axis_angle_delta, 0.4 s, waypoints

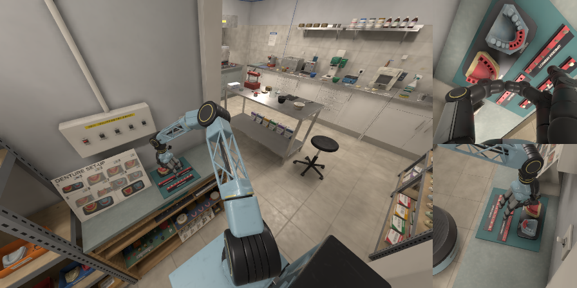R 820 43 73, 0 0 -100, -80 -60 1, 0, tips 0 -12 157, 30 95 177, 0 9 159, -30 98 175. Camera 10 155 914, 63 -44 -64, -57 -82 0

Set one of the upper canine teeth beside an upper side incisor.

position: 3.0 0.6 -0.3; rotation: 0.02 0.00 1.00 18.6; gripper: 0.0; thumb: 0.0 0.6 -0.4; index: 0.0 0.0 0.0; middle: 0.0 -1.0 -0.6; ring: 0.0 0.0 0.0
